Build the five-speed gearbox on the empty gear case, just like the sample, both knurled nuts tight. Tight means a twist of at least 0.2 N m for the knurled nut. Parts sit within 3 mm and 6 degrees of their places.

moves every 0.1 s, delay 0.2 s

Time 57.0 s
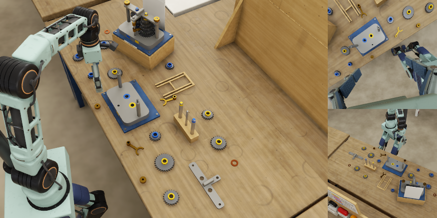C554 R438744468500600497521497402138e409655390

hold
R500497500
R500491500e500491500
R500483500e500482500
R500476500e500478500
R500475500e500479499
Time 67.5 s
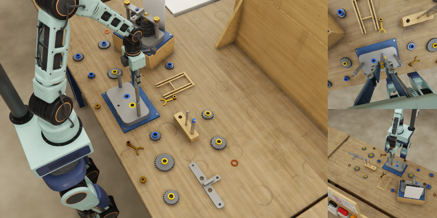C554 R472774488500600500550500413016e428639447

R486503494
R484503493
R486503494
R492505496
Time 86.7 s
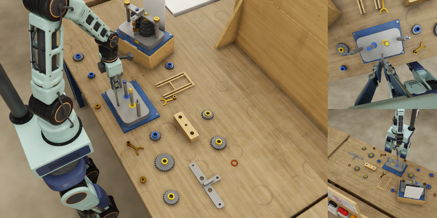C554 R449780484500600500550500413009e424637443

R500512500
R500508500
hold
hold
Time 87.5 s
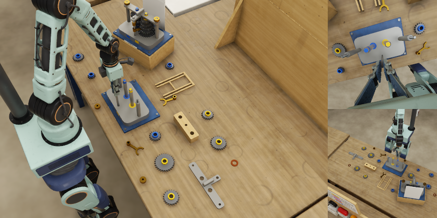C554 R449785484500600500550500413016e426639447

hold
hold
R500498500500500500520
R500488499
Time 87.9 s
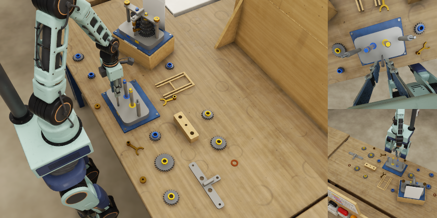C554 R449785484500600500550500413022e426639447

R503477496
R512476485
R522484472
R528497464
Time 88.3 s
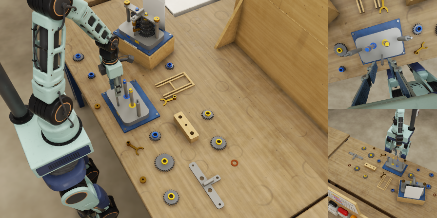C554 R450779483500600500550500413042e423636439

R530508461
R529516462
R529519462
R529519462
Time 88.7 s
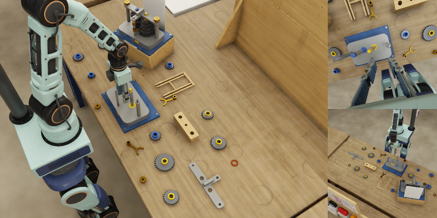C554 R462779467500600501550501413042e427636435

R529519462
R529519463
R529519463e531512496
R529519463500501499500e533513493
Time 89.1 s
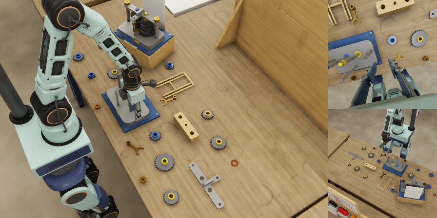C554 R475787451500600500550501413042e440640434

R529519463e533514488
R529520462
R529520463
R529519463
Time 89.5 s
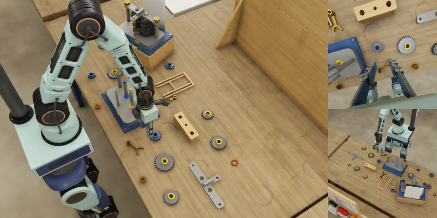C554 R488796434500600501549501413042e455646429

R528518465
R523515471
R516510480
R508505489
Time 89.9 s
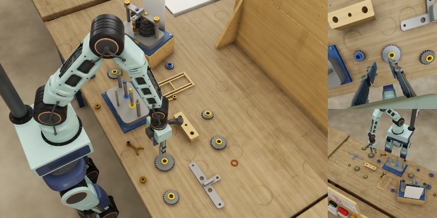C554 R500804418500600500549500413042e467654420

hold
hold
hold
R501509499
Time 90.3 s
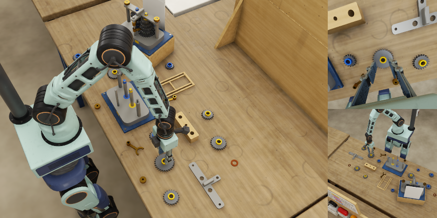C554 R503806414500600500549500413042e468655418

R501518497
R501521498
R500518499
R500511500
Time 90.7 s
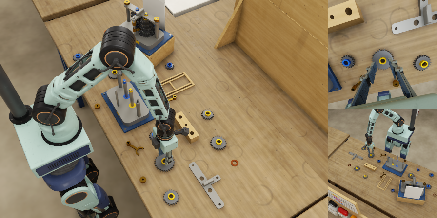C554 R504811414500600500549500413042e473660417

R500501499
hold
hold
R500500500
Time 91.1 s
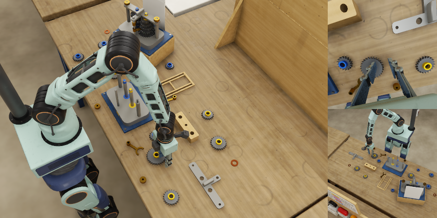C554 R504813414500600500549500413042e474660417

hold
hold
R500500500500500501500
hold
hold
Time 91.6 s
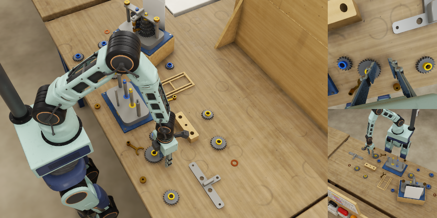C554 R504813414500600500549500413042e474661417

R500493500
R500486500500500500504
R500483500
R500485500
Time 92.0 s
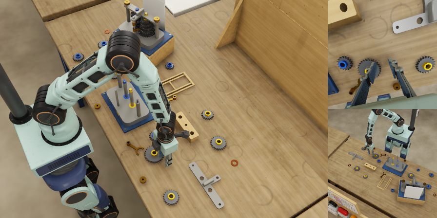C554 R504811414500600500549500413042e472658417

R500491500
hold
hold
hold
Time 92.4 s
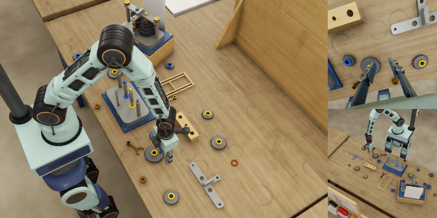C554 R503806414499600500549500413046e469655418

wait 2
R494500506501500500496
R487500512
R481500517500500499500
R478501519
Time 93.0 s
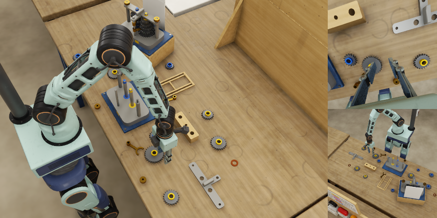C554 R500806417500600501549501413042e468655418

R481501516
R486500512
hold
R498500502
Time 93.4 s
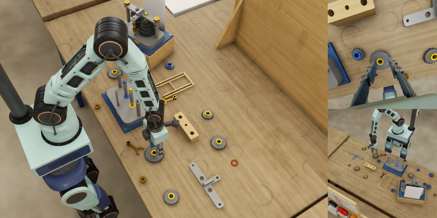C554 R493806423500600500549500413042e465653423

hold
hold
R500509500
R500518500
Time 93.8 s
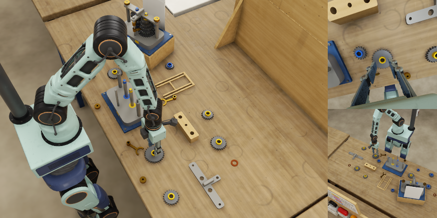C554 R492806424500600501549500413042e465653423

R500520500
R500517500
R500511500
R500506500
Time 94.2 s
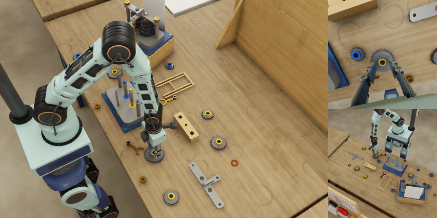C554 R492814424500600500549500413042e471659423

hold
hold
hold
R500500500500500500460
R500500500500500500460
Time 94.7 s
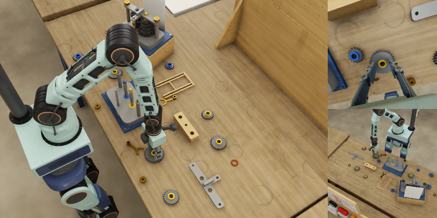C554 R492815424500600500549500413042e473660423

R500500500500500500460
hold
hold
hold
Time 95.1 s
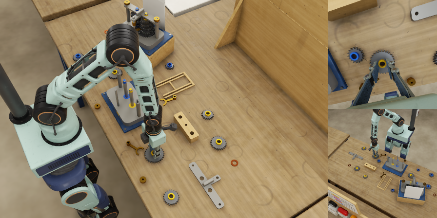C554 R492815424500600500549500413026e473660423

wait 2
R499486502
R498471505500499501500
R494460515
R490456526499498500500
